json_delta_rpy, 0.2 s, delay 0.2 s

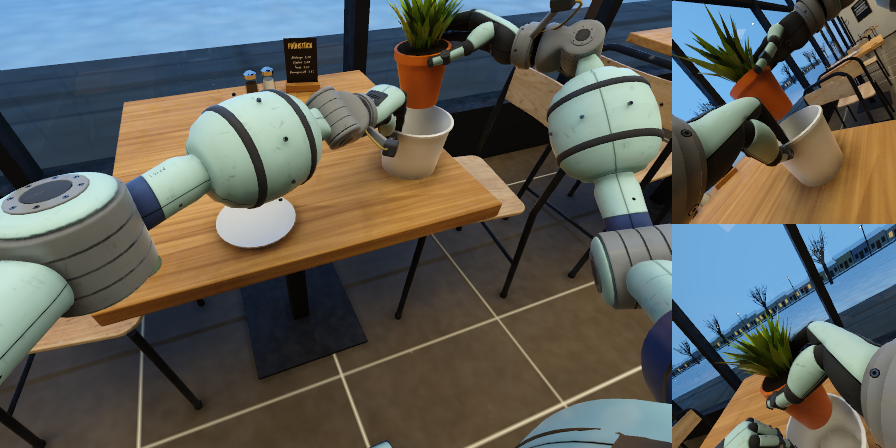R 673 -403 244, 37 87 -32, 93 -31 21, 81, tips 14 2 125, 20 99 126, 5 97 125, -13 104 121. L 638 -336 108, 33 -43 -84, -51 67 -54, 0, tips 15 -37 124, 17 -56 126, 6 -45 63, -11 -43 55. Camera 124 -29 442, 67 -25 -70, -34 -94 0

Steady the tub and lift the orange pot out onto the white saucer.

{"right": {"grip": 0.69}, "left": {"grip": 0.07, "middle": {"middle_x": 0.0, "middle_y": 0.3, "middle_z": 3.5}, "ring": {"ring_x": 0.0, "ring_y": 0.4, "ring_z": 1.5}}}
